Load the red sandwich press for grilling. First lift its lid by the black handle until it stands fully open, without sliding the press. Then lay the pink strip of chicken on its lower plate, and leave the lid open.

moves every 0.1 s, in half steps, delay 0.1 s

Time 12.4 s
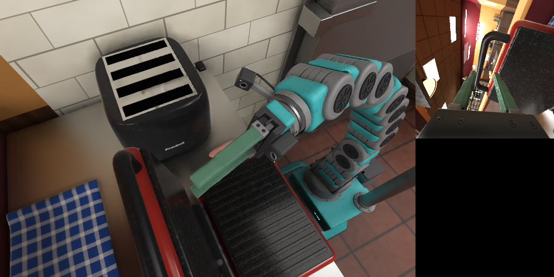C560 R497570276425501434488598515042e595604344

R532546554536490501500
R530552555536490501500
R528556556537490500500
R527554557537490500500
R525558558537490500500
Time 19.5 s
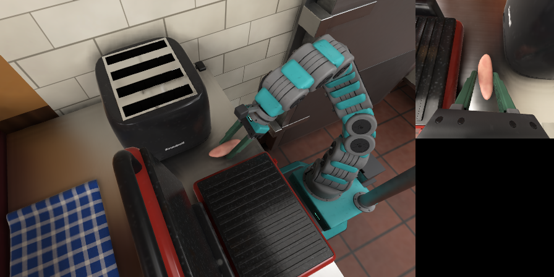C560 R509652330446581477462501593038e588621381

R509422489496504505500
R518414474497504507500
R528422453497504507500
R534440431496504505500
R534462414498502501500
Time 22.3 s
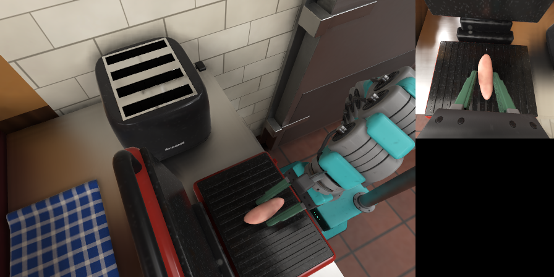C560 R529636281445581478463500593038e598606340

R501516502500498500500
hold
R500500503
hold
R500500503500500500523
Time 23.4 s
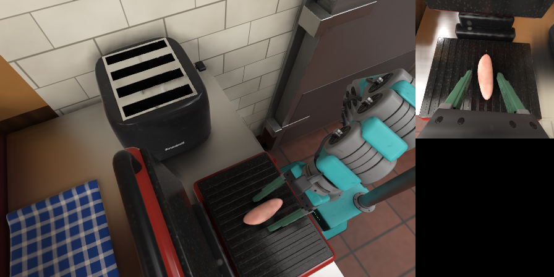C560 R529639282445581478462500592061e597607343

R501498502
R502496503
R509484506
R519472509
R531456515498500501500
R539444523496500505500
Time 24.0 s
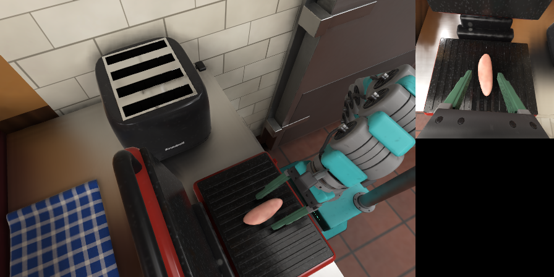C560 R531636282446581477462500592061e599606343

R546436536496500508500
R548436546496500508500
R546442546495500506500
R539450543495502506500
R529464533
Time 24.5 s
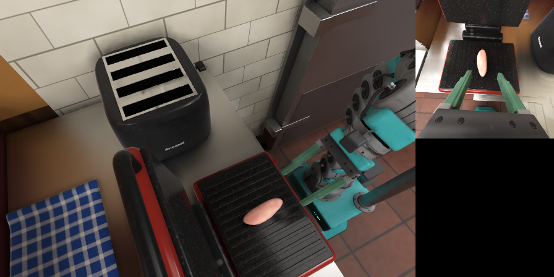C560 R543619292441576474462501592061e611602350

R519478523498500501500
R508490511
hold
hold
hold
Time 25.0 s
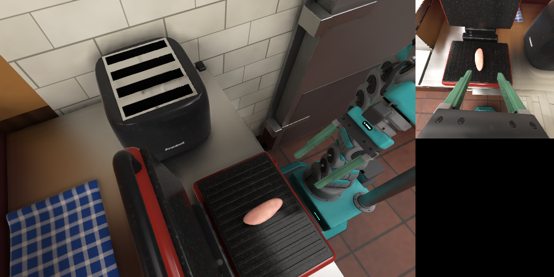C560 R548614297439574473462502592061e615601354

hold
hold
hold
R497500500
hold
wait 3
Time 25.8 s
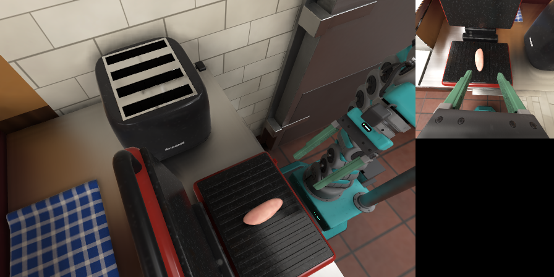C560 R548614297439574473462502592061e615601354

hold
hold
hold
hold
hold
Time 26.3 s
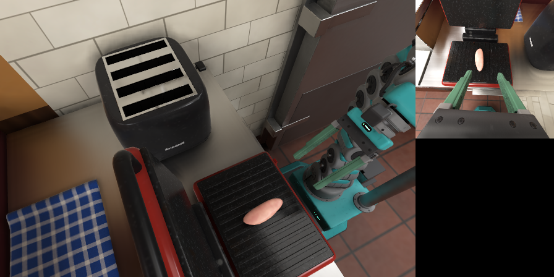C560 R548614297439574473462502592061e615601354

done
